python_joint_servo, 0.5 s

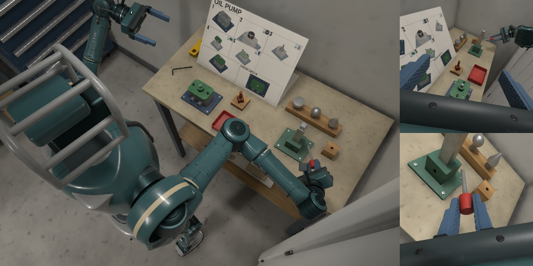R joints 75 -15 100 104 -23 -107 19, 506 -388 113, 74 37 -57, 68 -43 60, 20. L joints 23 43 19 108 -73 87 -35, 446 280 330, 40 -88 -27, -90 -43 4, 110. Torso joints 493. Base. Camera 70 -419 1100, 23 36 -90, 72 -69 -9
right.servo_j([1.305, -0.258, 1.737, 1.813, -0.401, -1.869, 0.324])
right.gripper.move(0.020)
left.servo_j([0.395, 0.751, 0.324, 1.890, -1.266, 1.510, -0.611])
left.gripper.move(0.110)
torso.move(0.493)
base.move(0.000, 0.000, 0.000)

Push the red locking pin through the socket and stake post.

right.servo_j([1.504, -0.267, 2.101, 1.970, -0.449, -1.762, 0.348])
right.gripper.move(0.000)
left.servo_j([0.391, 0.749, 0.326, 1.890, -1.267, 1.510, -0.614])
torso.move(0.494)
